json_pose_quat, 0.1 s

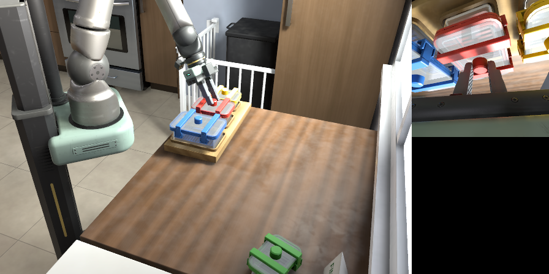R 405 -57 100, 26 -43 -86, 85 52 0, 23. Base. Camera -36 -1087 686, 31 78 -55, 93 -37 1
{"arm": {"position": [0.405, -0.057, 0.100], "rotation": [0.227, 0.472, 0.841, -0.131], "gripper": 0.023}, "base": [0.000, 0.000, 0.000]}

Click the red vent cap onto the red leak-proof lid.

{"arm": {"position": [0.406, -0.057, 0.098], "rotation": [0.227, 0.473, 0.842, -0.130], "gripper": 0.038}}
